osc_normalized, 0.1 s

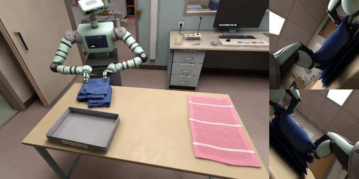R 570 -47 69, 90 6 -42, 41 14 90, 3, tips 15 25 105, 18 41 105, 3 41 106. L 569 93 69, 90 -7 -42, -40 17 -90, 3, tips 13 -27 105, 19 -43 106, 3 -42 106. Base. Camera 1485 277 653, -80 3 -60, 7 100 -5

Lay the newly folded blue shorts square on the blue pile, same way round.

[0.039, -0.002, 0.036, 0.004, 0.028, 0.000, 0.99, 0.000, 0.000, 0.000, 0.000, 0.000, 0.000, 0.000, 0.000, 0.000, 0.036, 0.001, 0.038, 0.005, 0.027, -0.001, 1.00, 0.000, 0.000, 0.000, 0.000, 0.000, 0.000, 0.000, 0.000, 0.000, 0.000, 0.000, 0.000]
